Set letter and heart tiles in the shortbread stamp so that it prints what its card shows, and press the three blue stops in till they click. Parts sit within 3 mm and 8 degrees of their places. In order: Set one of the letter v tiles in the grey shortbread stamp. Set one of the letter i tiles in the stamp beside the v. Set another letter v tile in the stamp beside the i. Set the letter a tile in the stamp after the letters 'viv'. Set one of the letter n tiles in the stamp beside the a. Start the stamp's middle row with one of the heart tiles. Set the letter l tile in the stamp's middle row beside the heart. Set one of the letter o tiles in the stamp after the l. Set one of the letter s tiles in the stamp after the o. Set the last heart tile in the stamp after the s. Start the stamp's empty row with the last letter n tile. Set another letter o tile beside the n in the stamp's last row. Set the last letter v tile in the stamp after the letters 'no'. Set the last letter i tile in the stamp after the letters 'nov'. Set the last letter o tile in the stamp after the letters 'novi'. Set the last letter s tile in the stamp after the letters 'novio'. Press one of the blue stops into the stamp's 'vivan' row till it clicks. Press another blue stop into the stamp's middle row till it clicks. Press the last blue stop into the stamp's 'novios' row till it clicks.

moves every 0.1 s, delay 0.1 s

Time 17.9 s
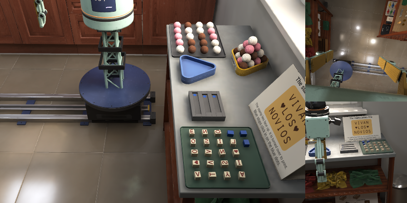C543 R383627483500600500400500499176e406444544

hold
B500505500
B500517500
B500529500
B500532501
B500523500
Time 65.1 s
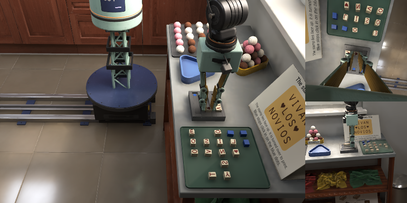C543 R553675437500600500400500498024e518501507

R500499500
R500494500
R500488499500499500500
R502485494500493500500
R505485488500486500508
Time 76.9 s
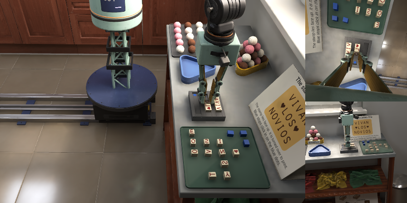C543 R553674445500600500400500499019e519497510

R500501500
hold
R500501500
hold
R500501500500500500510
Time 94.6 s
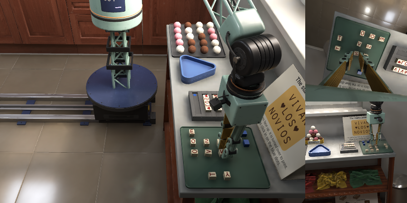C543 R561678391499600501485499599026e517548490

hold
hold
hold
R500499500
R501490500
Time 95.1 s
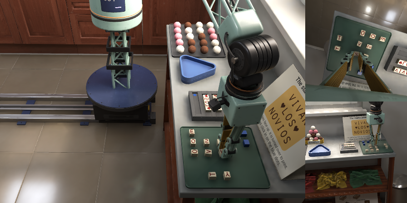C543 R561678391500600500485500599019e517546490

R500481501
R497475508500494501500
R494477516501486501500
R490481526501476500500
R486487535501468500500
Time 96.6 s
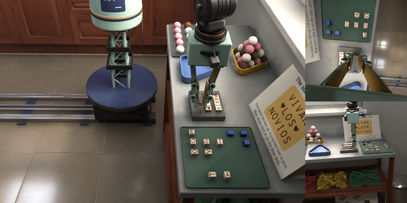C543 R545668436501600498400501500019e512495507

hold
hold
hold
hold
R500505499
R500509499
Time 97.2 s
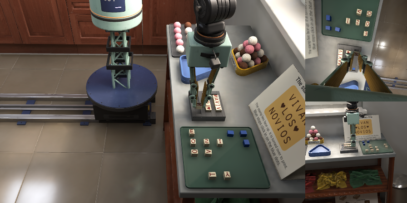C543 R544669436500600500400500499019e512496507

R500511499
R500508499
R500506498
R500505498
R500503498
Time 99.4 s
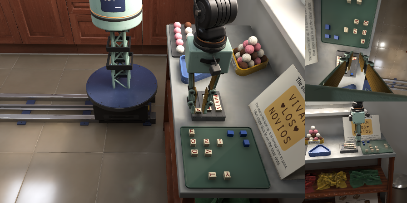C543 R542667422500600501400500499032e508504500

R491506443
R492509448
R493511459
R496513471
R498512484
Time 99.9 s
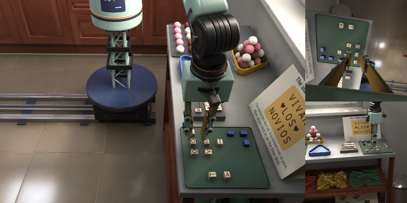C543 R537670396500600503400500499032e504528490

R499509493
R500505498
hold
hold
R500500500
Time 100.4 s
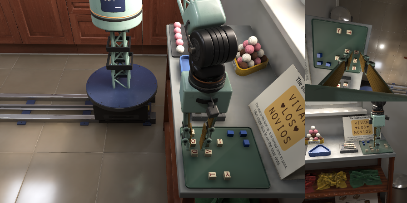C543 R537673393500600501400500499032e504529489

hold
R500503500500501500494
R500508499
R500512499
R500511500
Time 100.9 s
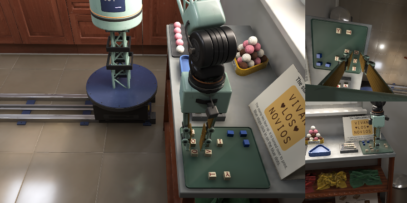C543 R537676393500600500400500499026e504532488

R500507500
R500504500
R500502500499500500484
hold
R500499500500500500500
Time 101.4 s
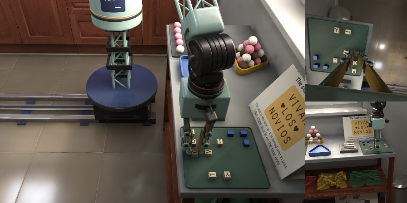C543 R537679393500600500400500499019e504532488

hold
R500495500
R500486500
R501478505
R502475515
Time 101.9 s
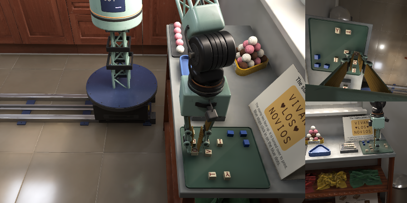C543 R537674393500600500400500499019e504528489

R504478530
R506483545
R508491556
R509497564
R509501564503499501500
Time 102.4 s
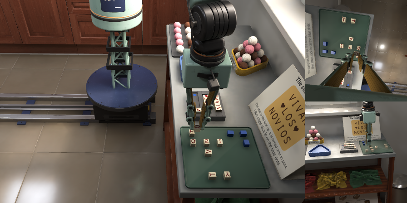C543 R540666414501600497400501500019e507502501

R508503559
R506505546
R504506532
R503506517
R501505506
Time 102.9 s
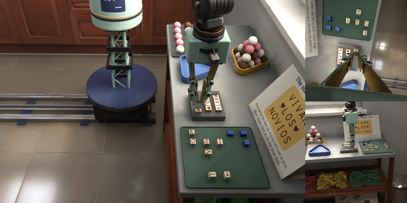C543 R544668440500600499400500499019e512492509

R500504500
R500502499
hold
hold
hold
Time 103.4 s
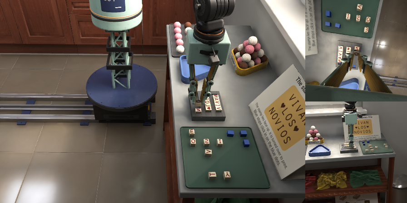C543 R544669440500600500400500499019e512494508

R500504500
R501509500
R501511499
R500508499
R500505499
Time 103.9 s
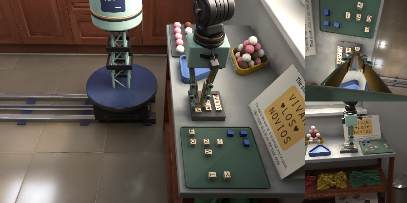C543 R544673440500600500400500499019e513497507

R500505498
R500504498
R500504499
hold
hold
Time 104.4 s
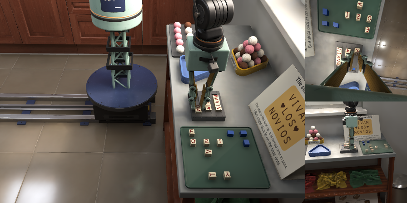C543 R544675439500600500400500499019e513498506

R500500500500500500510
R500500500500500500505
hold
hold
R500499500
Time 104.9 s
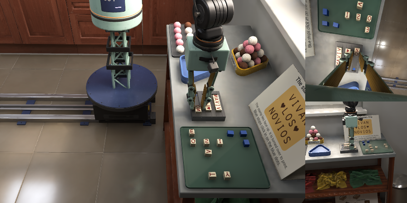C543 R544675439500600500400500499024e513498506

R500494500
R500489499500499500500
R500485496500493500500
R501486491500485500508
R501488484500474500500
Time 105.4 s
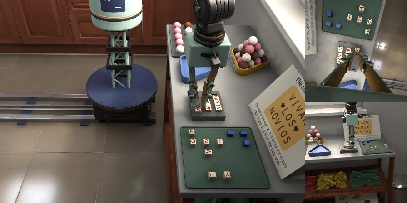C543 R544669437500600500401500487024e512495507

R502492479500465500500
R502497478501462500500
R502500477500461500500
R502501477499461500500
R502500477499461500500
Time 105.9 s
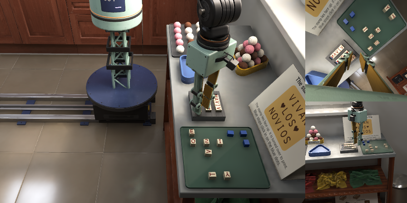C543 R545667425500600501433501426032e511501503

R502500478499461500500
R501501477499461500500
R502500477499461499500
R502500477499461499500
R501501477499461500500
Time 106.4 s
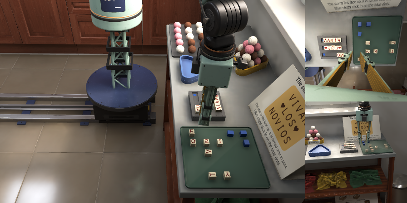C543 R546667413500600501501501400032e510510499

R501501477499462500500
R502501477499462499500
R502501477499461499500
R502501478499461499500
R502502477498461499500
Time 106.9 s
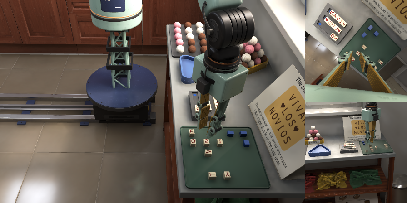C543 R547667401500600501568501426032e509522494

R502504477498461499500
R502506477499462500500
R502509479499465500500
R501511484499473499500
R500511490498483499500
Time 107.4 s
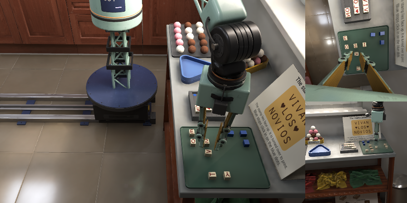C543 R548670390500600501599501484032e509537489

R500510495498492500500
R501507498499498500500
hold
hold
hold
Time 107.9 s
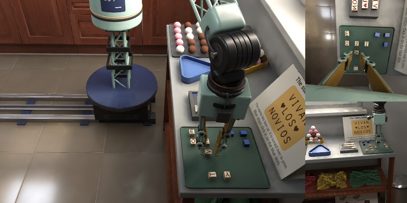C543 R548673388500600500600500491032e509540488

R500506500499501500494
R500511500500502500500
R500512500
R500509499
R500506500
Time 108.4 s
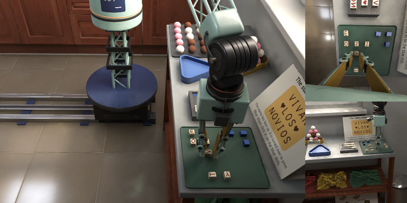C543 R548678389500600501599501489026e510543488

R500503499499500500484
hold
hold
hold
R500498501
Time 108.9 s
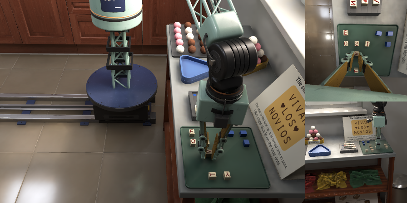C543 R548679388500600500599500489019e510543488

R500490500
R500481501500501500500
R499476505501507500500
R499477510501515500500
R499481517501526500500
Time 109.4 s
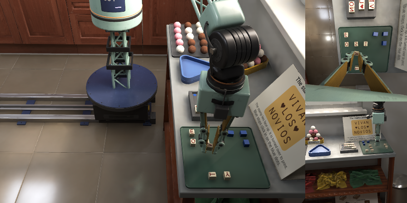C543 R547670390500600499597500478019e509533490

R499487523501534500500
R498494525501538500500
R498497525501539500500
R498499525502539500500
R499500526502539501500
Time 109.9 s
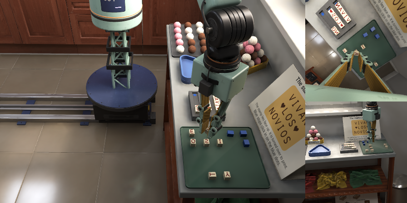C543 R547666403501600499560499420019e509516496

R499500525502538501500
R499500525501538500500
R498499525501539500500
R497499526501539500500
R498499525502538500500
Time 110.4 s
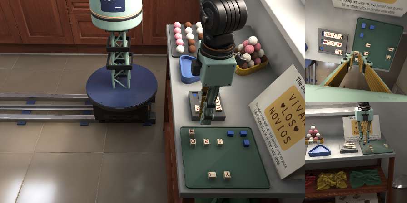C543 R546666417500600498491498400019e510505501

R498500525502538500500
R498500525502539500500
R498500526501539500500
R499500525501538500500
R499500525502539501500
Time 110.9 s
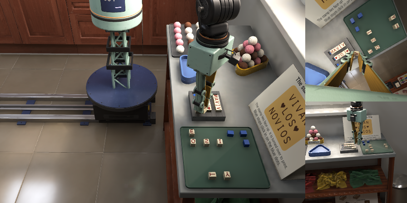C543 R545666431501600498426499432019e511496506

R498501525502539501500
R498502524501537500500
R498503523501535500500
R498506517501527500500
R499506511501517500500
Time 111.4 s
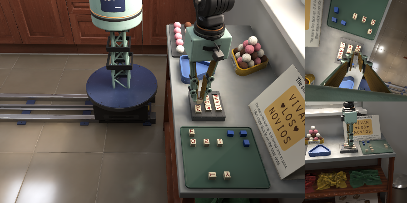C543 R544668443500600499400500492019e513491510

R500504505501508500500
R500503502
hold
hold
hold
R500505500
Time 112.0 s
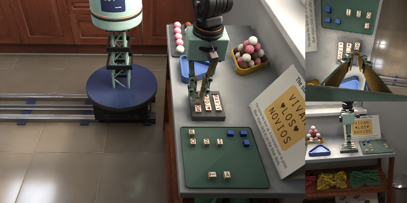C543 R544669444500600500400500499019e513491510

R500509500
R500510499
R500508500
R500506499
R500505498
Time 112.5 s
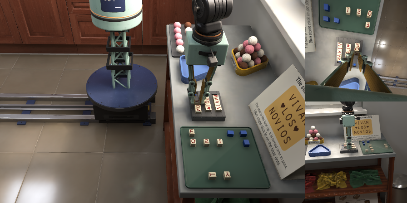C543 R544674444500600500400500499019e514495508

R500503498
R500503499
hold
hold
hold
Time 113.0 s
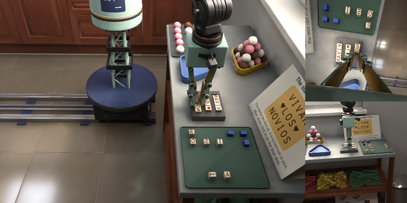C543 R544675443500600500400500499019e514496508

R500500500500500500510
R500500499500500500505
hold
R500500500
R500497501
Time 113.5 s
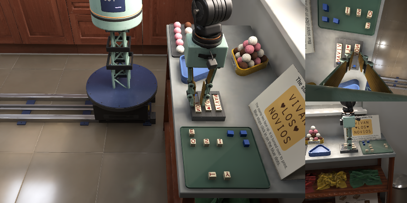C543 R544675443500600500400500499024e514496508

R500491500
R501486496500496500500
R503485490500489500500
R506488481501480500508
R509491471501470501500
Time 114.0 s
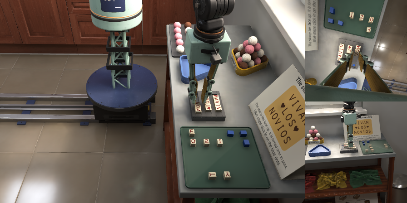C543 R545668439500600500402500482024e513494508

R511495464500463501500
R511499461500460500500
R511501461500460499500
R511503460499460499500
R511503461498460499500
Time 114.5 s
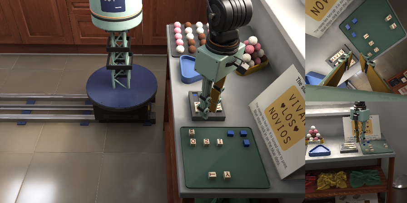C543 R551667419499600502439501421032e514508501

R511506462498461499500
R511509464498463499500
R509511471498470499500
R506513480498480499500
R503511489497490499500
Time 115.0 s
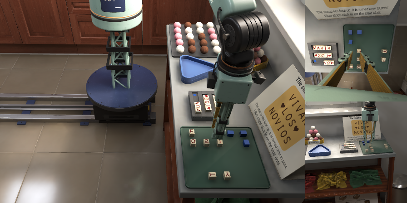C543 R556671402499600502494502400032e515527494

R501509496498497499500
R500504499
hold
hold
hold
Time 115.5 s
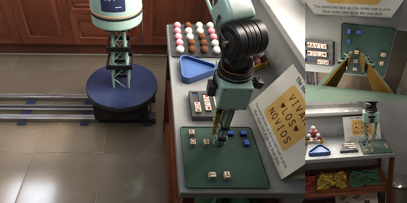C543 R556673401500600501497501400032e515529494

R501505500499499500494
R501511500
R500512500500500500500
R500510499
R500505500
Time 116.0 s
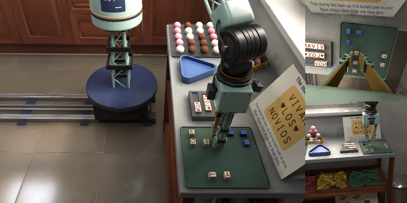C543 R556678401500600500497500400026e516532493

R500503500500500500484
hold
hold
hold
R500499500
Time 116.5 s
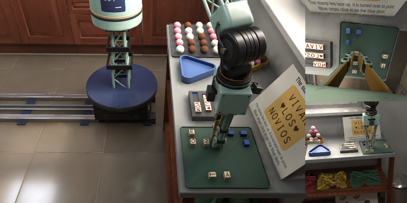C543 R556678401500600500497500400019e516532493

R500491500
R500481501500501500500
R498475508500507500500
R496477517501515500500
R493481528501525500500
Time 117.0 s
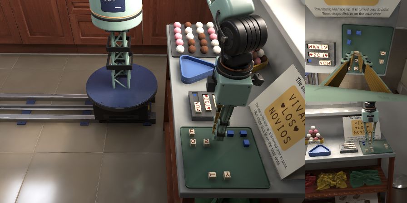C543 R555670405500600499486499401019e515521496

R490487537501534501500
R488493542501539501500
R488497543502540501500
R487500544503540500500
R488501543503540500500
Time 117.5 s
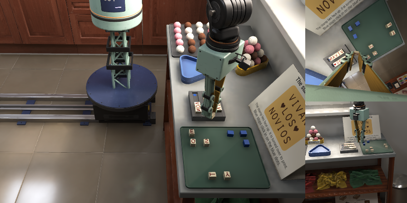C543 R550666427501600498425499434019e513499505

R488501543503540501500
R489503541503538501500
R490505536502533501500
R492505527502524501500
R496505516502515500500
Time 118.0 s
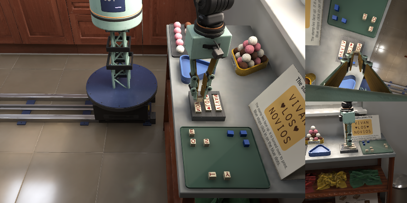C543 R544668447500600498400500492019e513489512

R498505507502507500500
R499504502
hold
hold
R501505499
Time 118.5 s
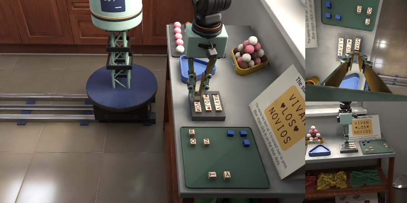C543 R544669448500600500400500498019e513489511

R501509499
R501511499
R500508499
R500506498
R500505498
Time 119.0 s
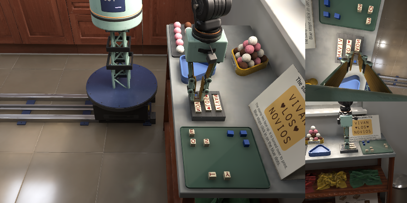C543 R544674448500600500400500498019e514493510

R500504498
hold
R500501500
hold
R500501500
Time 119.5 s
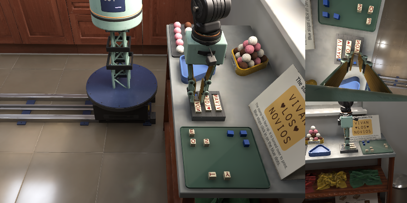C543 R544674447500600500400500498019e514494509

hold
R500501500500500500510
R500501500500500500505
hold
hold
